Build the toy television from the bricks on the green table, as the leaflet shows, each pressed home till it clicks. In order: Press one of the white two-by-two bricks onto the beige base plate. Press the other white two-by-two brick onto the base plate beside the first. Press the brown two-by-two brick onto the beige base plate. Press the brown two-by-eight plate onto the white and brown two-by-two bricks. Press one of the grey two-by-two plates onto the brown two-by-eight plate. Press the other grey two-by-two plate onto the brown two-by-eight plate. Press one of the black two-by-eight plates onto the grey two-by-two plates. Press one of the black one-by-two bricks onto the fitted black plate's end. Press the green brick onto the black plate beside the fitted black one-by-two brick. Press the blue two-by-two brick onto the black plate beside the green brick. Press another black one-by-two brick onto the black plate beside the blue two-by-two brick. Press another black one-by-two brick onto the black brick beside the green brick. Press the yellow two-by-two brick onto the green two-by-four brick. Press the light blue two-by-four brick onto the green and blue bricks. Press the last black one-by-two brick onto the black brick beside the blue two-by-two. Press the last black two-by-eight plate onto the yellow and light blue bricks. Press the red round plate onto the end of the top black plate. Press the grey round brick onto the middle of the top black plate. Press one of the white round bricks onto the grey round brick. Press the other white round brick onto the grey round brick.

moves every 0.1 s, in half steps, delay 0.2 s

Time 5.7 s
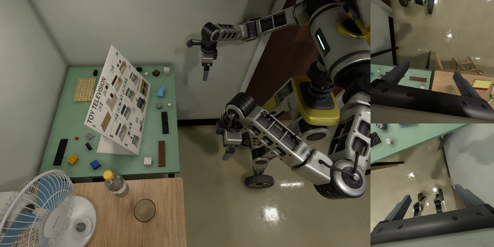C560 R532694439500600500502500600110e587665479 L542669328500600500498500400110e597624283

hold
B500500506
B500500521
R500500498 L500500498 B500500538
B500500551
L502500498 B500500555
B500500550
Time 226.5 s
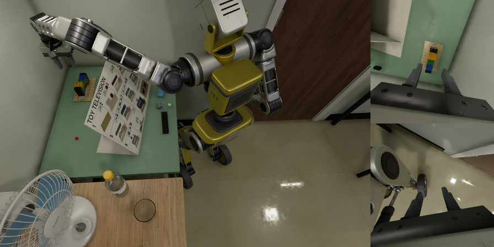C560 R592799453500600500574500567048e612701398 L374679426500600500400500492049e429603383

R500462500e499462502 L500462500e499460502
R500460500e499460502 L500460500e499460502
R500464500e499460502 L500464500e497462500
R500474500e497466505 L500474500e497466500
Le497482500
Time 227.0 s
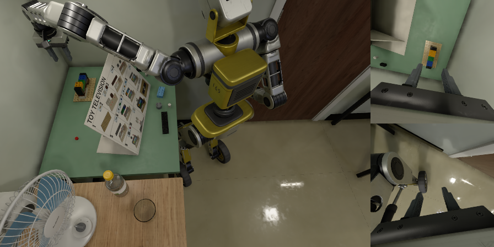C560 R592789453500600500574500567048e612692398 L374669426500600500400500492049e429594384

L500498500
R499498502 L500498500
R500494500 L500494500
R500492500e500492500 L500492500e500494500
R500492500e500490500 L500492500e499490502
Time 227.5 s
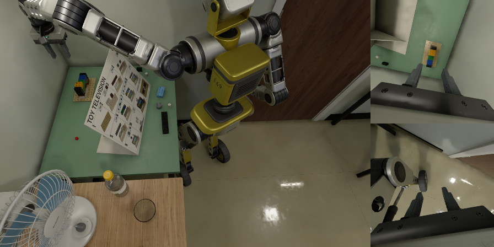C560 R592786453500600500574500567048e612688398 L374666426500600500400500492049e429590384

R500492500e500490500 L500492500e499490502
R500492500e500492500 L500492500e500492500
R500490500e500492500 L500490500e500492500
R500490500e500490500 L500490500e500492500
R500490500e500490500 L500490500e500490500
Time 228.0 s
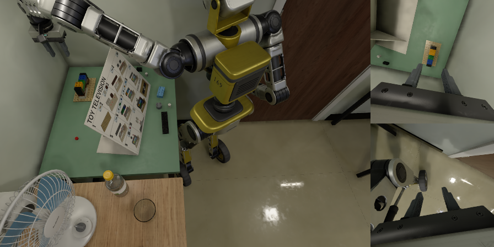C560 R592784453500600500574500567048e612686398 L374664426500600500400500492049e429588384

R500492500e500492500 L500492500e500492500
R500492500e500492500 L500494500e500492500
R500494500e500494500 L500494500e500492500
R500494500e500494500 L500494500e500494500
L500496500
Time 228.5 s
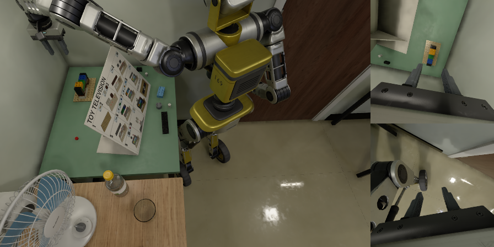C560 R592781453500600500574500567048e612683398 L374661426500600500400500492049e429586384

L500496500
R500498500
hold
L500500500
hold
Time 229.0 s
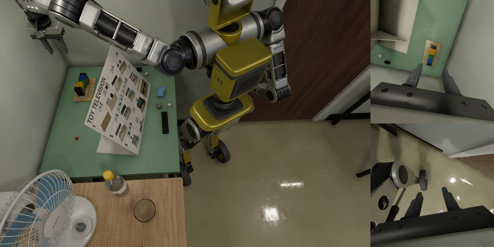C560 R592780453500600500574500567048e612682398 L374660426500600500400500492049e429585384

hold
L502500501
L511500508502502497500
L532498525506506492500
L559494541510512485500e499498487
L585484557515520479500e498500479
L611472565521528473500e500500476
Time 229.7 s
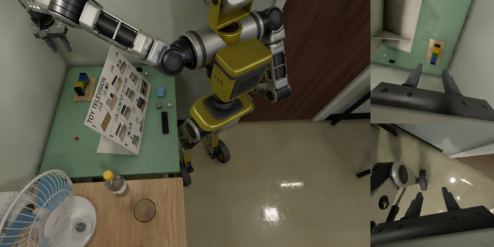C560 R592780453500600500574500567048e612682398 L379660429504600503400504495049e429584383

L635456569523536470500e501500471
L655438564526544469500e500502468
L671420551528552471500e501502464
L680404528526558474500e500506461
L683396500526564479500e501506460
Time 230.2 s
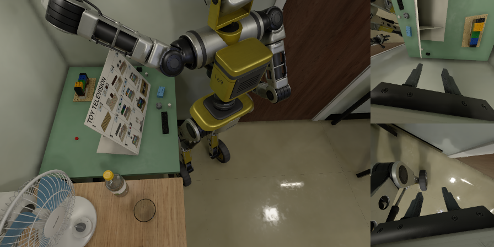C560 R592780453500600500574500567048e612682398 L414649447532593517409526531049e429584376

L678398468526568487500e503508458
L667406439523570494500e503510458
L649422416519568504500e503512461
L625444402519564511500e502516462
L599466396516560516500e502514465
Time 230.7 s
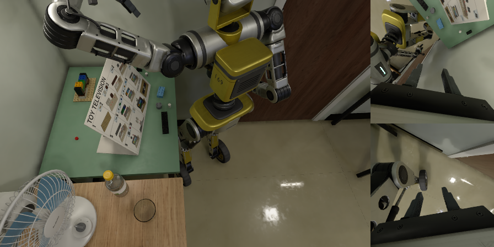C560 R592780453500600500574500567048e612682398 L461622441551585510448522582049e430585365

L576484397513554519500e502514470
L555498407511544522500e501516474
L536508420511536522500e502514477
L523514438508528520500e501512481
L514514456504520515500e501508488
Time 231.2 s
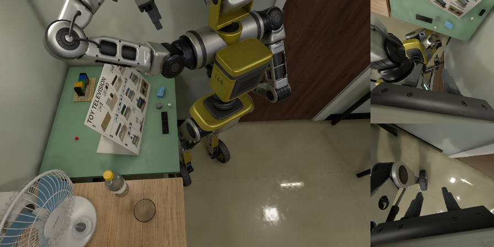C560 R592780453500600500574500567048e612682398 L484616414536593500491504600049e431589356

L506510475503512509500
L501504488
L501500496499502502500
hold
hold
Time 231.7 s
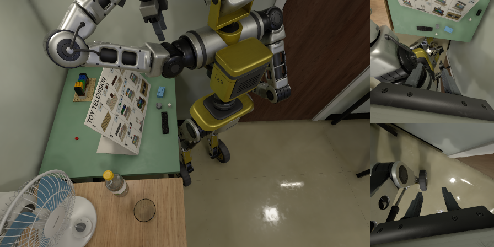C560 R592780453500600500574500567048e612682398 L486619406526597499504500600049e432591352

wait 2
L498502503
L497502505501498498500
L494504505
L490504508504498498500
L486506510504496498500e501510488
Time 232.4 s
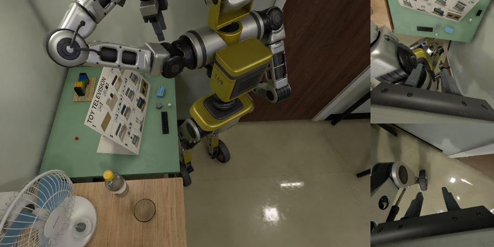C560 R592780453500600500574500567048e612682398 L486619406526597499504500600049e432591352

L485508511504496498500e502508487
L484508513507496497500e501512488
L480510515507496497500e496518488
L477512516507496497500e496520488
L476514517508496496500e498520486
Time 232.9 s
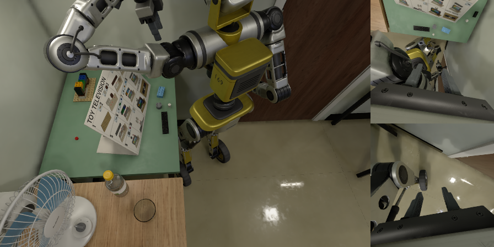C560 R592780453500600500574500567048e612682398 L482621409528596504501496600049e431594350

L473518518508496496500e496524485
L470520518508496496500e495528487
L469522520508496496500e495530487
L469526520509496497500e495532489
L469530520509498497500e494534491
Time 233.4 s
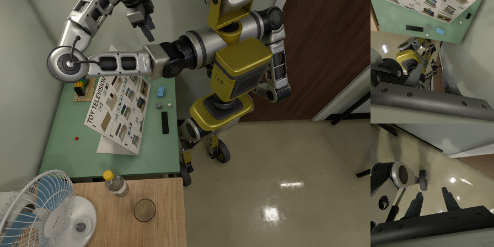C560 R592780453500600500574500567048e612682398 L475625414532594512497489599049e430601346

L468532522508500496500e493534493
L470536523508500496500e493534495
L472540522509502497500e493538495
L475542522509504497500e492542501
L478546524508506499500e491540503
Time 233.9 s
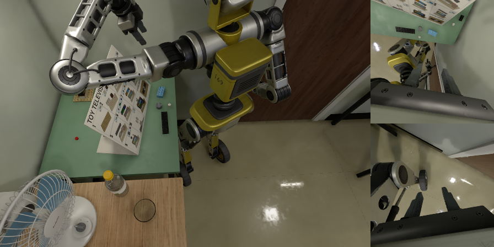C560 R592780453500600500574500567048e612682398 L467634420536591519495481598049e428610344

L483550525508506499500e490542508
L488552524508510499500e489542512
L492554526507512500500e491544513
Re499500502 L498558528507514500500e489540519
L505558528508516503500e488538521
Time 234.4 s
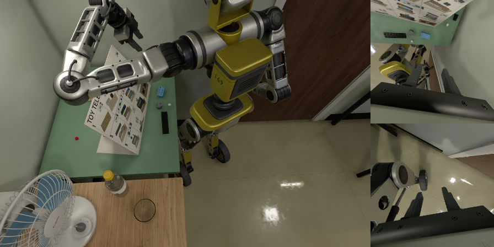C560 R592780453500600500574500567048e612682398 L461647426539589525500473596049e426622346

L509558528508520503500e488534528
L514560525507522505500e490534532
L519560525505524506500e489534534
L524560524507526507500e491530538
L528558522507528507500e491524538
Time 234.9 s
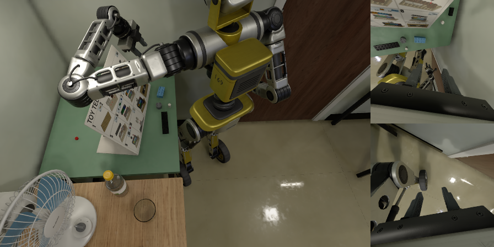C560 R592780453500600500574500567048e612682398 L463663434542588524517467593049e423632353

L529556518506530509500e491522540
L530556516508530510500e493518541
L532554513506532512500e492512543
L533552508506534512500e494508547
L533552506505536513500e494506547
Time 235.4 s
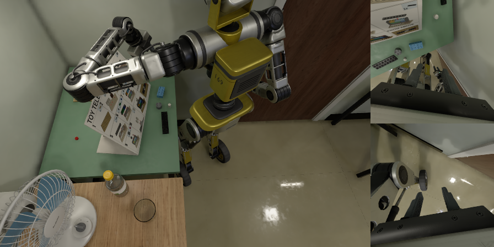C560 R592780453500600500574500567048e612682398 L470679439540590518544464582049e420639364

L529550503505536513500e494502544
L526546498505534513500e496498544
L522546496504534515500e496496544
L519544494504536515500e497496542
L513540492504536515500e499490540
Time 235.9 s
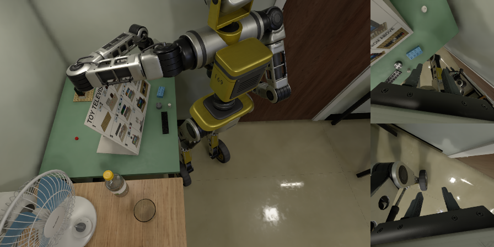C560 R592780453500600500574500567048e612682398 L479693441534594510573467560049e419641376

L508538489504534515500e498486535
L506536487504532515500e501486537
L502534487502532514500e500484534
L498532486502530514500e501484530
L495528487502528514500e502486528
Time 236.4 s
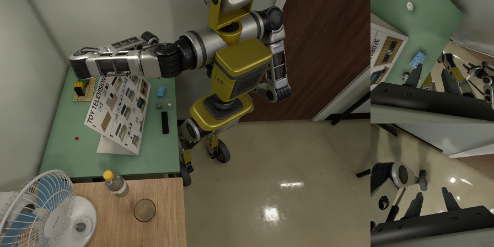C560 R592780453500600500574500567048e612682398 L482704438522597504592478531049e418638388

L493524485501526513500e504484529
L490522486499524512500e503486524
L489520488500522510500e504484522
L488518489500520510500e502486518
L488514489500518510500e503488517
